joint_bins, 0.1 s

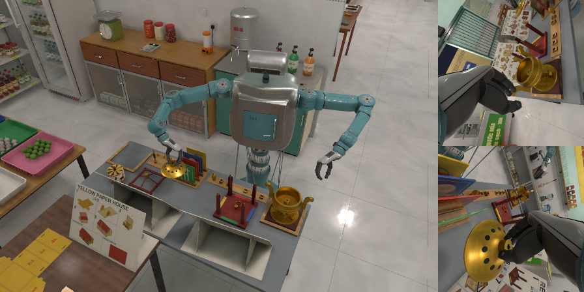R joints 62 70 -52 83 116 -71 -98, 508 -394 240, 39 3 -92, -7 100 0, 24, tips 15 19 125, 21 58 126, 3 58 126. L joints 96 103 -101 125 103 -30 -54, 409 381 254, 41 6 -91, -53 83 -18, 23, tips 15 -28 125, 21 -65 125, 4 -66 126. Torso joints 316. Base. Camera 1635 196 1404, -73 -22 -64, -28 96 -1

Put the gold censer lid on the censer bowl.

138 125 127 138 124 126 145 24 128 128 128 128 128 128 128 128 128 128 128 128 128 128 128 128 61 128 128 128 128 128 128 128 128 128 128 128 128 128
